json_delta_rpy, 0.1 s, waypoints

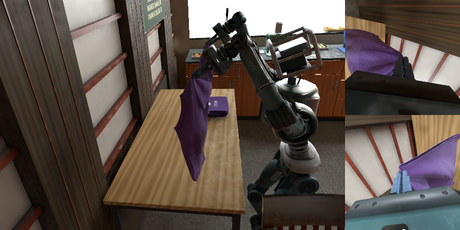R 437 -254 1447, 80 0 -60, -60 4 -80, 4. L 460 270 1451, 82 0 -58, 58 -4 82, 4. Base. Camera 359 1288 1811, 18 -87 -46, -98 -16 -7

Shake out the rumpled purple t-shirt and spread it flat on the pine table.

{"right": {"position": {"x": 7.2, "y": -8.7, "z": 7.4}, "rotation": {"roll": -2.4, "pitch": -1.7, "yaw": 1.3}}, "left": {"position": {"x": -13.3, "y": 2.4, "z": 4.7}, "rotation": {"roll": -1.9, "pitch": 0.1, "yaw": 1.3}, "grip": 0.00}, "base": {"forward": 0.0, "left": -0.3, "turn_left": 0.0}}
